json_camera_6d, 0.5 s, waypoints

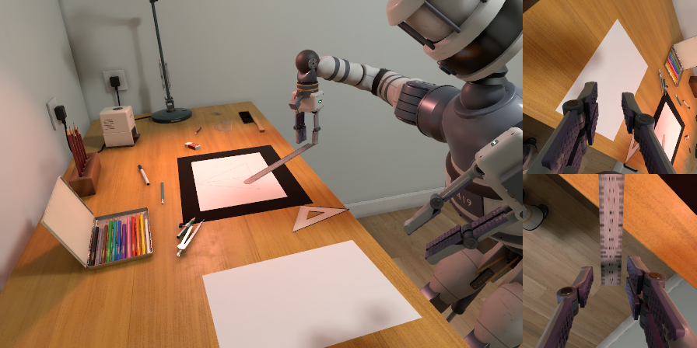R 146 -114 1194, 6 90 43, -78 -22 58, 38. L 204 73 463, -63 62 46, -65 -75 12, 28. Camera 1201, -6 -90 -43
{"right": {"position": [0.146, -0.114, 1.194], "rotation": [-0.617, 0.375, -0.692, -0.785, -0.225, 0.578], "gripper": 0.038}, "left": {"position": [0.204, 0.073, 0.463], "rotation": [-0.424, 0.222, -0.878, -0.650, -0.749, 0.125], "gripper": 0.028}}

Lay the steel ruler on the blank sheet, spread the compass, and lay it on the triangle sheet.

{"right": {"position": [0.146, -0.101, 1.201], "rotation": [-0.616, 0.374, -0.694, -0.786, -0.225, 0.576], "gripper": 0.014}, "left": {"position": [0.204, 0.073, 0.463], "rotation": [-0.424, 0.223, -0.878, -0.651, -0.749, 0.124], "gripper": 0.028}}
